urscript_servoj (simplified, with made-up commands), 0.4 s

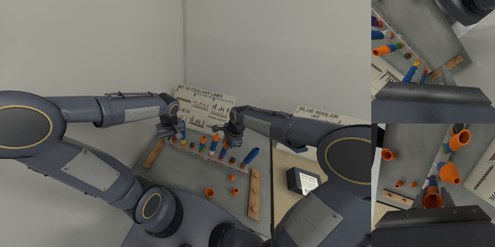R joints -38 36 -12 98 -13 57 95, 431 -28 190, 1 0 -100, 86 50 1, 40. L joints -5 -1 4 122 -22 64 66, 321 225 238, 0 0 -100, -72 69 0, 42. Torso joints 582. Base. Camera 42 32 743, 60 26 -75, 40 -92 0
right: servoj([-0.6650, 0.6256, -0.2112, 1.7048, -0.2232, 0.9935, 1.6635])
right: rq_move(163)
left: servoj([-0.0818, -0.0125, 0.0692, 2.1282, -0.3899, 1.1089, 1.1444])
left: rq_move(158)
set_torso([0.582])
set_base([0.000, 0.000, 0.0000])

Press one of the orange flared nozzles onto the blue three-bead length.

right: servoj([-0.6539, 0.6500, -0.2135, 1.7211, -0.2240, 0.9520, 1.6609])
right: rq_move(184)
left: servoj([-0.0815, -0.0112, 0.0690, 2.1250, -0.3893, 1.1119, 1.1430])
set_torso([0.580])
set_base([0.000, 0.000, 0.0005])
